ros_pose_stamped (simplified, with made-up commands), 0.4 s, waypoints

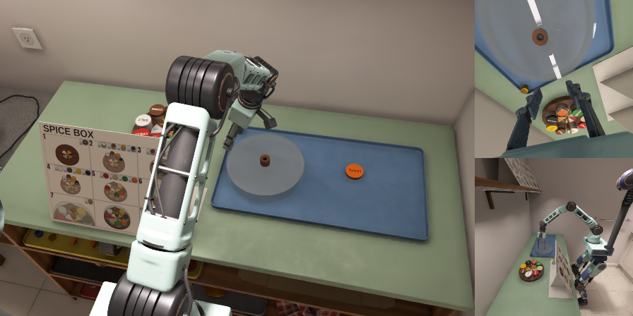R 621 16 112, 8 31 -95, -97 25 0, 60. Base. Camera -153 -221 1043, 59 18 -79, 22 -97 -6
pose: {position: {x: 0.6212, y: 0.0157, z: 0.1122}, orientation: {x: -0.606, y: 0.779, z: 0.098, w: 0.127}}
gripper: {position: 0.0602}
base: {forward: 0.0000, left: 0.0000, turn_left: 0.000}

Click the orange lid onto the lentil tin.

pose: {position: {x: 0.6260, y: -0.1182, z: 0.1084}, orientation: {x: -0.428, y: 0.896, z: 0.047, w: 0.106}}
base: {forward: 0.0000, left: 0.0001, turn_left: 0.000}
